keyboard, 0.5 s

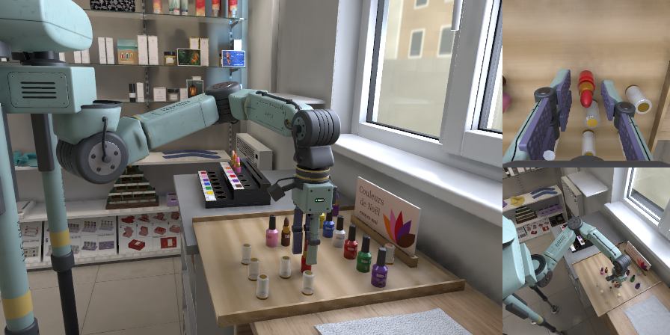R 120 344 672, 0 100 0, 21 0 -98, 35. Base. Camera 402, 1 25 97, 100 -2 0

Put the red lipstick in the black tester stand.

> f6
